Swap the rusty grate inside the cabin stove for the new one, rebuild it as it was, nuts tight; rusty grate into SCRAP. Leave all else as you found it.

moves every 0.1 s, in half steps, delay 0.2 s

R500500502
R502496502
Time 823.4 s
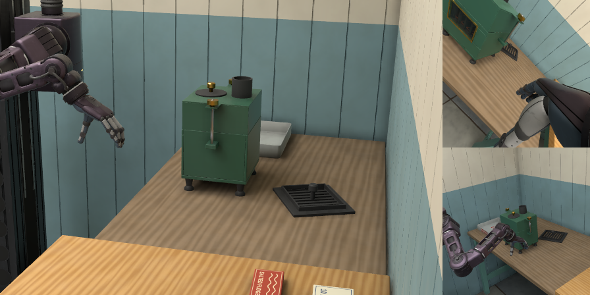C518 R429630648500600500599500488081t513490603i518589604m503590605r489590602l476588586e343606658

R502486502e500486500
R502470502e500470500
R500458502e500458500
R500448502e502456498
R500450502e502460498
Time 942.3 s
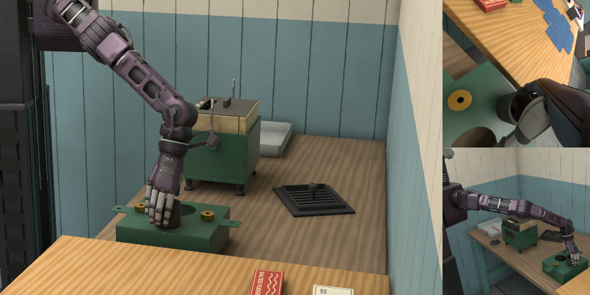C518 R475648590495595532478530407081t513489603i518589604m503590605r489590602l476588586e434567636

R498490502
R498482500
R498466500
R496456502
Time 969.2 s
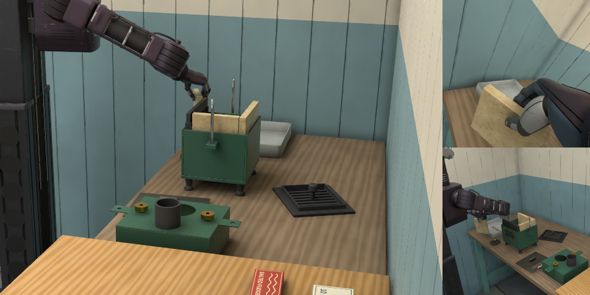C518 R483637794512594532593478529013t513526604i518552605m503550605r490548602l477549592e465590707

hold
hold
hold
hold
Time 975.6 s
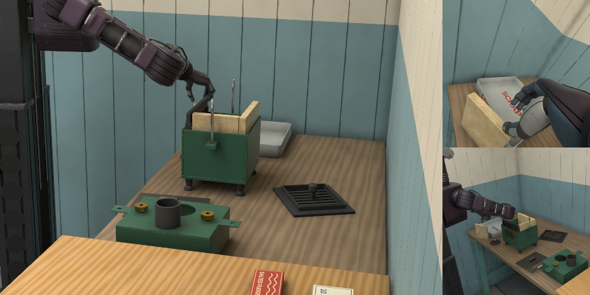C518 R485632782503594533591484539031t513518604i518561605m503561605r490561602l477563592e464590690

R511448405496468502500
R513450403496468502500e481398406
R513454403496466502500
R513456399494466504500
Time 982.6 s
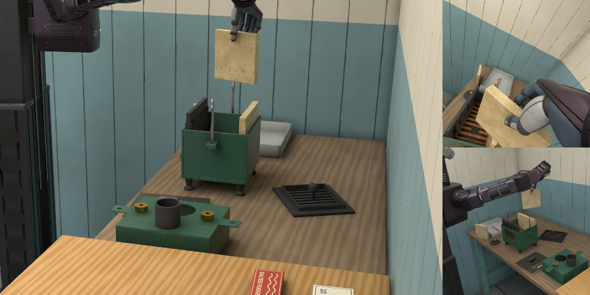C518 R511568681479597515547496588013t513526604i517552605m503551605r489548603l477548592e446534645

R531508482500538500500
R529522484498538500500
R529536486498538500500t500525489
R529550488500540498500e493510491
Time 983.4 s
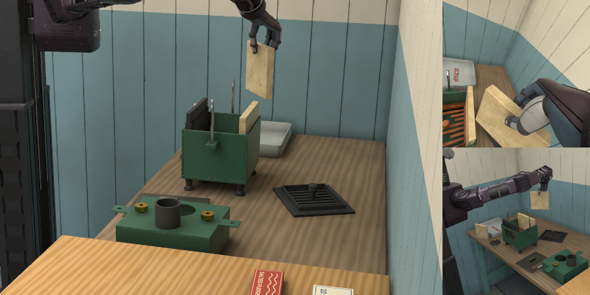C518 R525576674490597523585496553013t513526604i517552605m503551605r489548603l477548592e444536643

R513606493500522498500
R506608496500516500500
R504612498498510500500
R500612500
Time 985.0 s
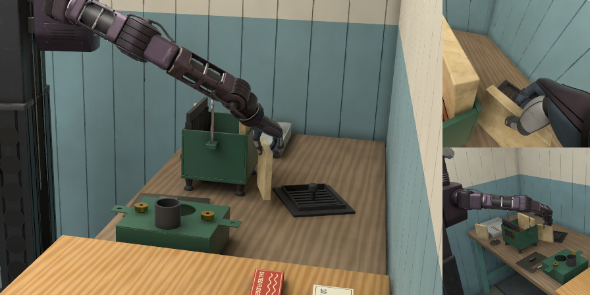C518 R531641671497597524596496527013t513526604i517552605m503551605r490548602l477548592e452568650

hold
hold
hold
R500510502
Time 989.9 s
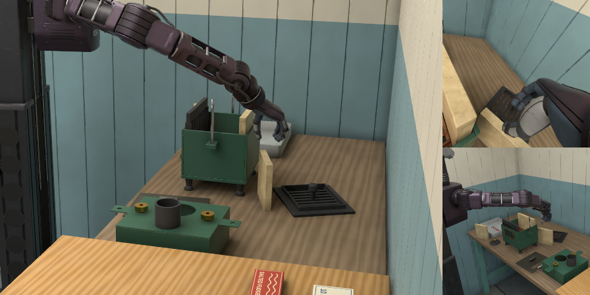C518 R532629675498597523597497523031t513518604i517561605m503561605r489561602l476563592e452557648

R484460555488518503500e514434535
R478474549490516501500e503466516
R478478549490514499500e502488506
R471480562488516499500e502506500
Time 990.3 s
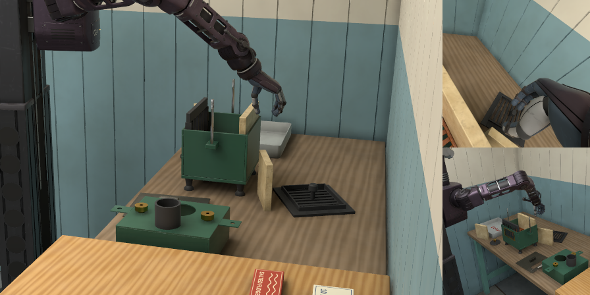C518 R531617687499599513599500511031t513518604i517561605m503561605r489561602l476563592e458535657

R460480577486520501500e506514502
R461488571486518501500e512524507
R470496552490514499500e513526509
R484504527e508520505
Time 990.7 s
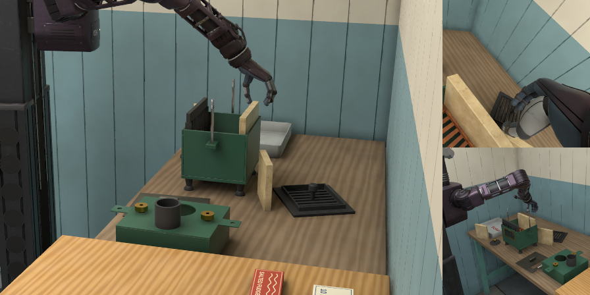C518 R525613698500600505600500499031t513518604i517561605m503561605r489561602l476563592e458535657

R493502512498502500500e504510502
hold
hold
hold
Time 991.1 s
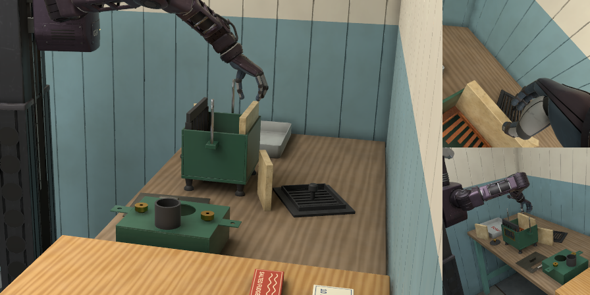C518 R521613705500600500600500493031t513518604i517561605m503561605r489561602l476563592e460538659

R498518502e502520498
R498536504500502500500e504540496
R498546502e504544496
R498544502
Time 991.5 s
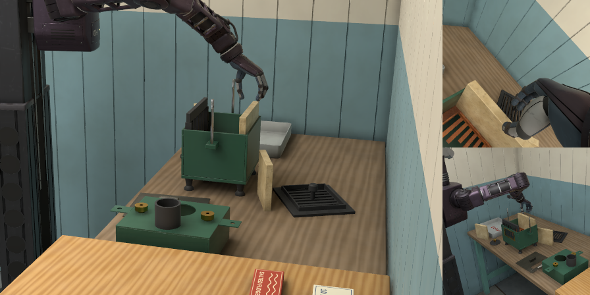C518 R521614705500600500600500493031t513518604i517561605m503561605r489561602l476563592e460540659

R498540502
R498536504
R498520502
hold
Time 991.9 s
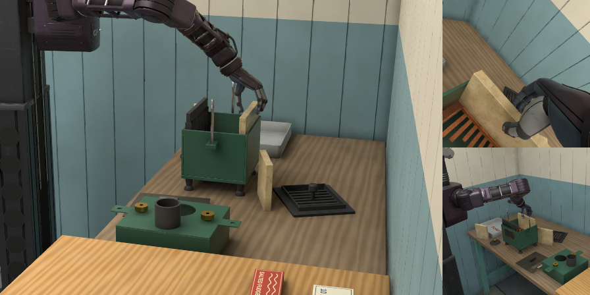C518 R521623705500600500600500492031t513518604i517561605m503561605r489561602l476563592e461547659

hold
Rt500505500i500495500m501495500r500494500l500495500
hold
Rt500505500i500494500m500495500r500494500l501495500
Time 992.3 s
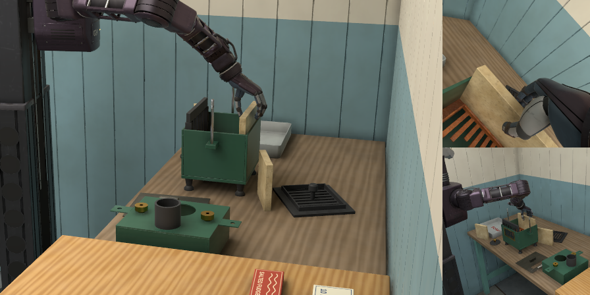C518 R521626705500600500600500492031t513518604i517561605m503561605r489561602l476563592e462549659

Rt500504500i500494500m500495500r500494500l501494500
Rt500504500i500499500m500495500r500494500
Rt500504500m500495500r500494500l500495500
R498500502t499499500m500495500r500494500l500494500
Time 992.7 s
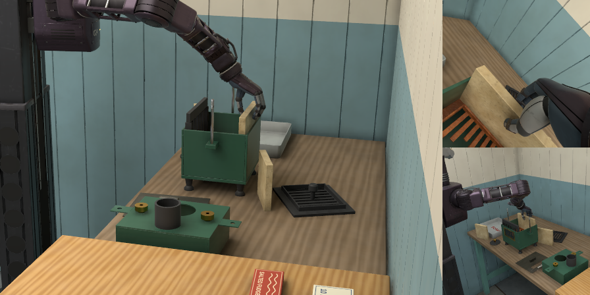C518 R521626705500600500600500492019t513523605i517555606m503555605r489554603l477557592e462549659

Rt500506498i500494499m500498499r500497500
Rt501519493i500488496m500496497r500496499
Rt503530487i500483494m500494497
Rt503531485i499483493m500493496
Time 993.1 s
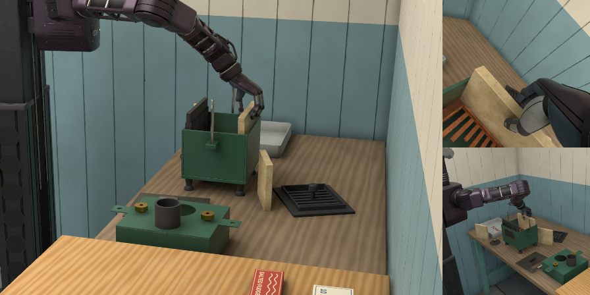C518 R521626705500600500600500492015t513525604i517553605m503551605r489548603l477549592e462549659

Rm501492497r501495498
hold
Rt503529486r501494497
Rr501493497
hold
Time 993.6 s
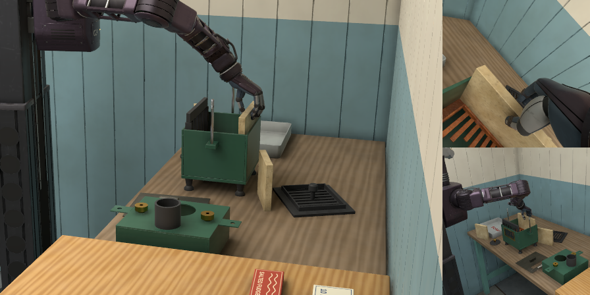C518 R521626705500600500600500493012t513527604i516553605m504551605r489549603l477549592e462549659

hold
R498476502
R498452502
R500416504e489448491
R498388504e485434491
R498376502e481432491
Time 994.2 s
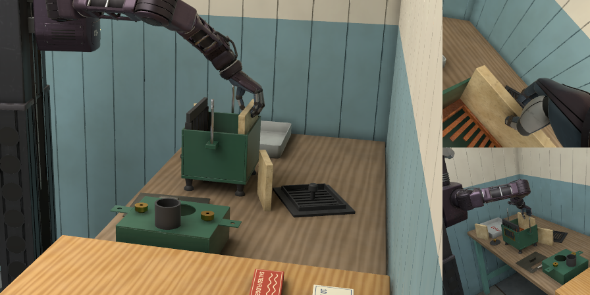C518 R521623705500600500600500493012t513527604i516552605m504551605r489549603l477549592e461547658

R498378494e475440486
R502386476500498500500e467446480
R501400452500494500500e458458469
R503428424500492500500t500529486i501482493r501497499e451482454
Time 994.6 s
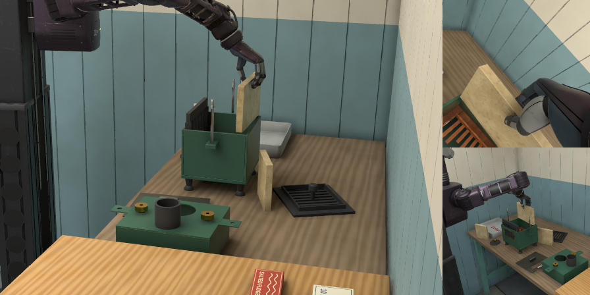C518 R521601705500600500600500492012t515527604i516553605m504551605r489547602l477549592e457535656

R505460404500490500500e451502450
R506488394500490500500e451516450
R506504392498490500500e453522455
R504516394498488500500t499529486e461530461
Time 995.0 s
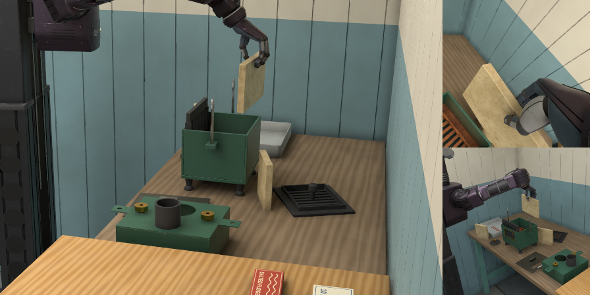C518 R522588691499600500600501498012t515527604i515553605m504550605r490546602l477549592e448531648

R502524394498484500500e464532465
R497532398500482498500e468536470
R495540401500480498500e476536476
R495550409498480500500t498529486
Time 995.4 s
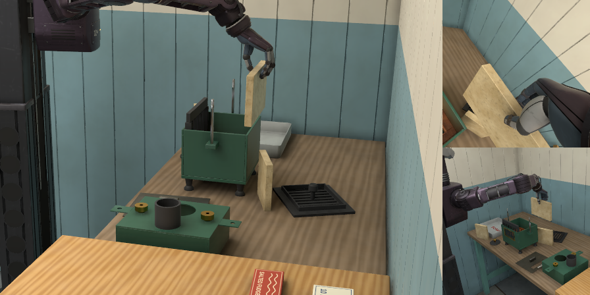C518 R524591668499600500600501506012t515527604i515553605m504550605r490547602l477549592e440536639

R494560417498480500500
R493574435498482500500
R493588453498486498500
R496598474498492498500
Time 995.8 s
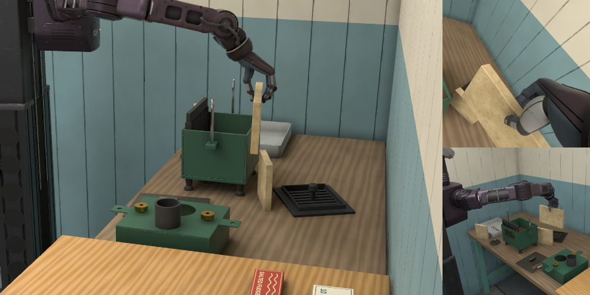C518 R523603649499600500598501520012t514527604i515553605m504551605r490547602l477549592e436545636

R497600490498496500500
R496598500e523552518
R496594504e523556520
R496570504e517544517
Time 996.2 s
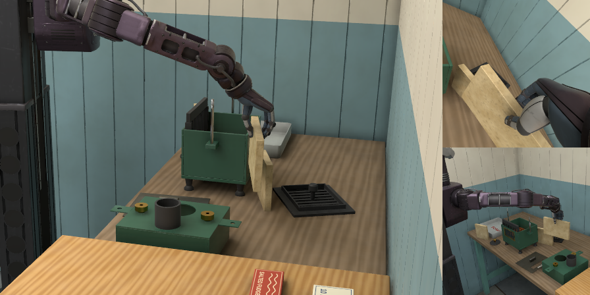C518 R523623641500600500596500526012t514527604i515553605m504551605r490547603l477549592e439556637

R496548504t498528487m500492496r500495498e513538513
R498518504e507516509
R496502504e504506502
Re502498500
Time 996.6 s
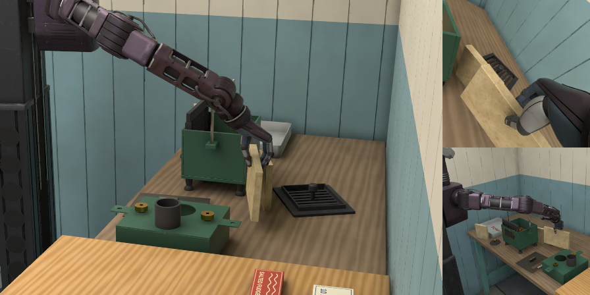C518 R523639641499600500596501527012t514527604i515553605m504551605r490547603l477549592e442565641

hold
hold
R500506502498500498500
R502520504496498498500
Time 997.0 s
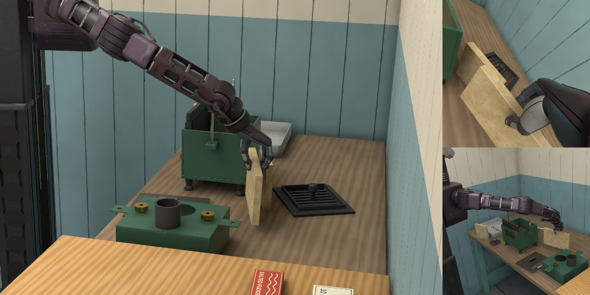C518 R523641641499600500596501527012t513527604i515553605m504551605r489547603l477549592e443566641

R502526504494498498500
R500520504
R498512504
R498508502
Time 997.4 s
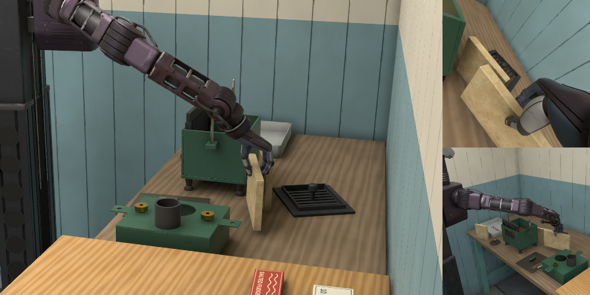C518 R523646641500600498596500527012t513527604i515553605m504551605r489547603l477549592e444569643

R496502502
hold
hold
R498496502
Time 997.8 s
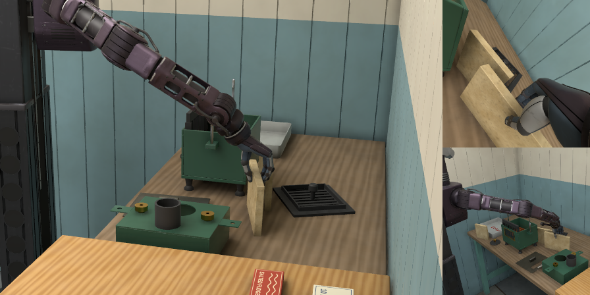C518 R524649642501600497596500527012t513527604i515553605m504550605r489547603l477549592e444572644

Rt497529487m500492496r501496498
R498500502t498515495i501490497m500496498r500498499
Rt501500500i500499500m501500500r500500501
Rt500498500i500502500m500502500r500502500l500502500
Rt500497500i499504500m500504500r500504500l500505500
Rt499492500i500510500m500510500r500511499l500511500
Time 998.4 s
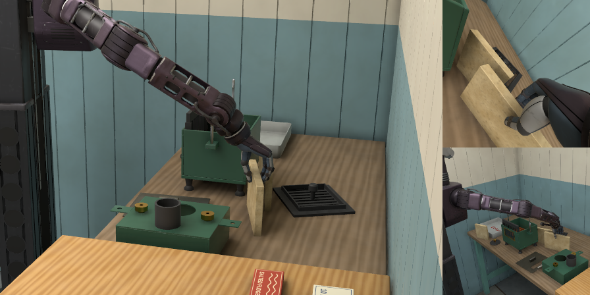C518 R524649642501600497596500527014t514526604i516553605m504551605r489548603l477549592e444572644

Rt499491500i501508500m500509500l501510500
Rt499494500i502504500r500510500l500509500
Rt499499500i502500500
hold
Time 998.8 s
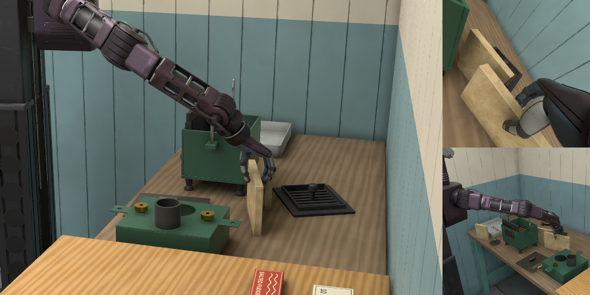C518 R523649641501600497596500527030t513518605i516561605m504559605r489557602l477558592e444572644

Rt500501500
R498488502r501500500
R498472502
R498458502
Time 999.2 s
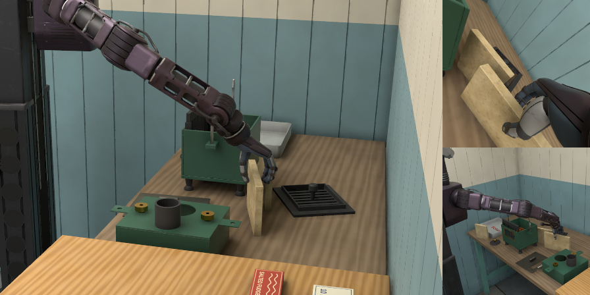C518 R523649642501600497596500527032t513517605i518561605m504561605r489562602l477563592e444572644

R498456502
R498466504e497472490
hold
R500492502
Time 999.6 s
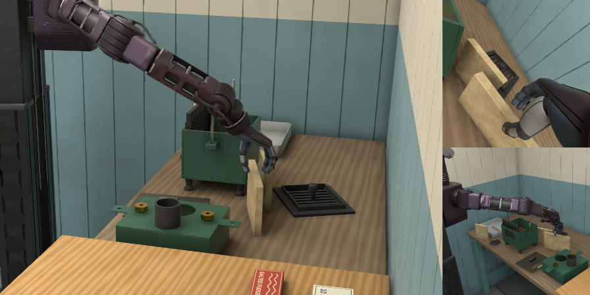C518 R523642641501600497596500527032t513517604i518561605m504561605r490562602l477563592e443567642

hold
hold
R495482514500502500500t500502500i500499500r500499500
R492462527500504500500t500501500m500499500
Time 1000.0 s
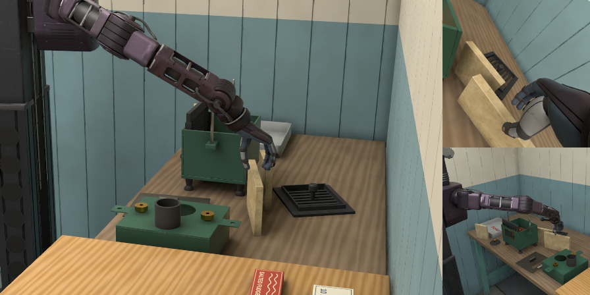C518 R523641641501600497596500527032t513517604i518561605m504561605r490562602l477563592e443565641

R485442545500506500500
R478432561500508500500e476440478
R475424572502510500500e472452476
R474422576502512500500
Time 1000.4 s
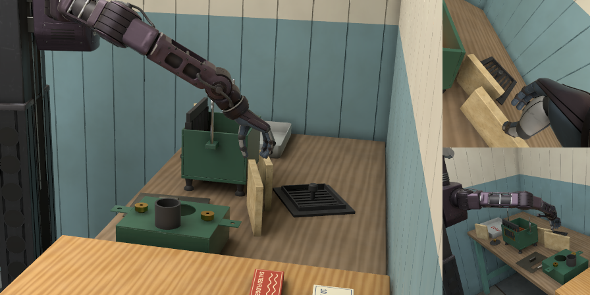C518 R522633647501600497597500525030t513518604i518560605m504561605r490561602l477563592e442558639

R472422576502514500500
R470426578502512500500
R466434584502512500500
R461444589502512502500
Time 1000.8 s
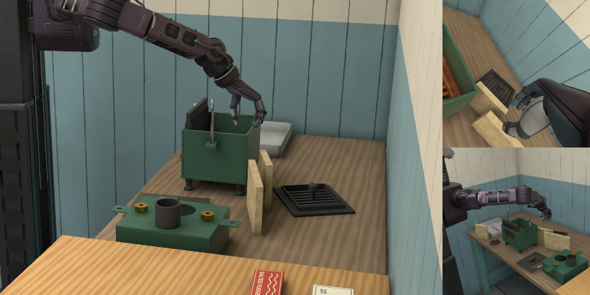C518 R516617662501600498599499516030t513518604i518560605m504560605r490561602l477563592e436549636

R453460591502514502500
R449472593502512500500e515484511
R443488594502512500500
R441500594502512502500
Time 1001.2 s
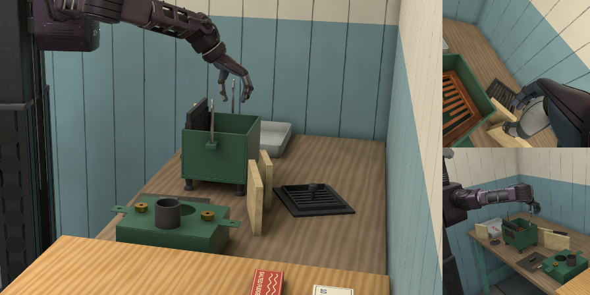C518 R508607680500600498600500508030t513518604i518560605m504560605r490561602l477563592e435545635

R437512592502512502500
R438518588502510502500e548500534
R438520586502510500500e557498546
R444518580500510500500e562494555
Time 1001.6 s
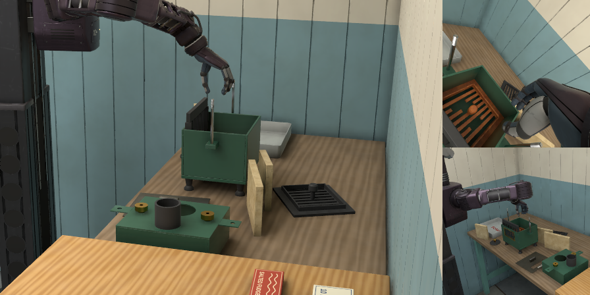C518 R496608698500600499600500499030t513518604i518560605m504560605r490561602l477563592e442544639

R457518561500508500500e553492550
R473518538e535494539
R487512517e515498515
Re504504504
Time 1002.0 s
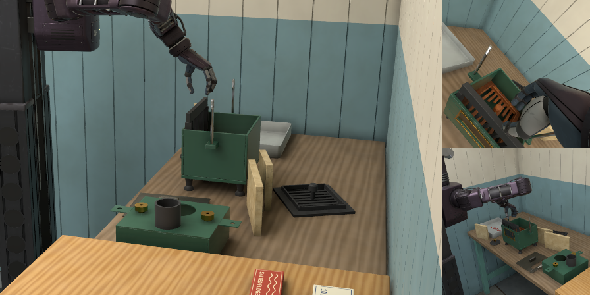C518 R487611711500600499600500494030t513518604i518560605m504560605r490561602l477563592e453543650

R498500502
hold
hold
hold
